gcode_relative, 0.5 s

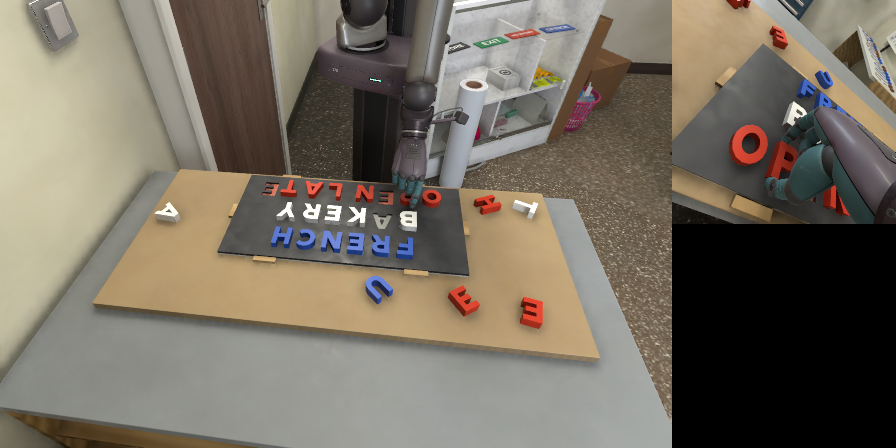R 315 278 43, 0 0 -100, 94 35 0, 31, tips 15 14 124, 15 75 126, 6 45 62, -10 43 56, -22 41 51. Base. Camera 1029 491 682, -60 -36 -71, -50 86 -2

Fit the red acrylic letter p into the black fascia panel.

G91 G1 X-0.3 Y0.7 Z12.6 A0.0 B0.0 C0.0 S40.4
M100 (thumb) -0.1 -8.5 0.1
M100 (index) -1.2 11.8 0.3
M100 (middle) 0.0 -1.0 6.1
M100 (ring) 0.3 -0.8 4.2
M100 (little) 0.6 -2.1 4.8
